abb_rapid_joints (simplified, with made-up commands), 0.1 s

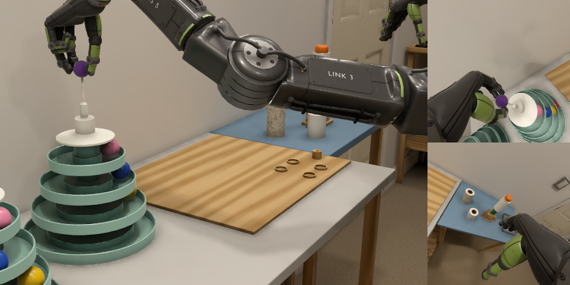R joints 95 63 -57 106 -103 97 -142, 477 -316 295, 0 0 -100, 100 0 0, 96, tips 15 -12 123, 21 106 124, 4 106 125, -13 107 122, -28 104 102. L joints 107 62 -62 49 66 -90 0, 523 598 326, 0 -1 -100, -95 -30 1, 26, tips 15 -25 125, 24 -66 126, 6 -67 125, -9 -40 66, -21 -39 59. Torso joints 318. Base. Camera -483 1141 543, 73 -62 -30, -65 -76 1
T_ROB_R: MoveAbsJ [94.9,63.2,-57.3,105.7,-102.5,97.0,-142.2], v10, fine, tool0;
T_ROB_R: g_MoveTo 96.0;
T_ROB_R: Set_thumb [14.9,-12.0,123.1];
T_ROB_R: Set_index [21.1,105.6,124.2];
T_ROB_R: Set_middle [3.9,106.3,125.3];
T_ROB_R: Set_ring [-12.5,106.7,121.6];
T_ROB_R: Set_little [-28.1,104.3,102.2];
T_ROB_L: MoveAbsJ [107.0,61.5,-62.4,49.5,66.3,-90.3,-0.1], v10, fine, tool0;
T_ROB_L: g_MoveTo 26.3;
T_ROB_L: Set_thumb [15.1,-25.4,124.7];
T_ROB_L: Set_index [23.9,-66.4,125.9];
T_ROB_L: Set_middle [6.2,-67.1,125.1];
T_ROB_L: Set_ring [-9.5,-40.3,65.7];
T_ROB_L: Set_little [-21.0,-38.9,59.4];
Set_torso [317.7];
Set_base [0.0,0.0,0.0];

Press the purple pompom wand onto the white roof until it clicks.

T_ROB_L: MoveAbsJ [106.9,61.5,-62.4,49.4,66.3,-90.2,-0.1], v10, fine, tool0;
T_ROB_L: g_MoveTo 11.3;
T_ROB_L: Set_thumb [15.1,-25.8,124.3];
T_ROB_L: Set_index [23.9,-65.0,125.4];
T_ROB_L: Set_middle [6.2,-63.0,125.1];
T_ROB_L: Set_ring [-9.5,-40.4,65.7];
T_ROB_L: Set_little [-21.6,-38.8,59.4];
Set_base [0.1,0.1,0.0];
